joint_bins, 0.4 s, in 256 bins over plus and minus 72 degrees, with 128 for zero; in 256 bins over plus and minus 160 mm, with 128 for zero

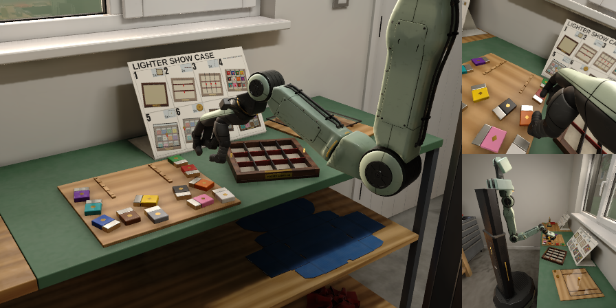R joints 38 -4 118 5 -73 17, 496 -252 85, 23 16 -96, 65 -76 3, 25, tips 22 27 128, 21 91 137, 8 52 89, -14 48 79. Torso joints 684. Base. Camera 339 965 629, 7 -91 -40, -100 -8 1

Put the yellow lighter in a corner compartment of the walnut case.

97 132 121 91 127 189 53 128 128 128 128 126 128 128 128 129 128 128 128 128 128 128 128
